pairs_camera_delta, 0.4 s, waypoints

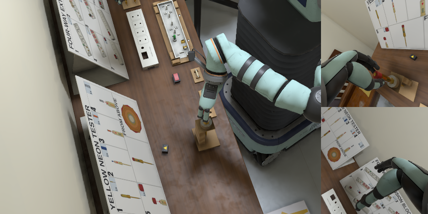R -76 -325 1511, 7 43 90, -82 53 -19, 81, tips 13 -10 103, 18 89 104, 3 90 105. L 129 10 1523, 6 43 90, 25 -88 40, 23, tips 13 -22 104, 20 -57 105, 5 -58 106. Base. Camera 2380, -7 -43 -90

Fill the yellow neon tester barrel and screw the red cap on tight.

R: position x=+1 y=+0 z=-1 rotation rx=+0.0 ry=-0.1 rz=+0.0 | L: position x=+1 y=+0 z=+0 rotation rx=+0.0 ry=+0.3 rz=-0.4 grip=-5 thumb thumb_x=+0 thumb_y=-4 thumb_z=+0 index index_x=+0 index_y=+3 index_z=+0 middle middle_x=+0 middle_y=+6 middle_z=-1 | base forward=+0 left=+0 turn_left=+0.0
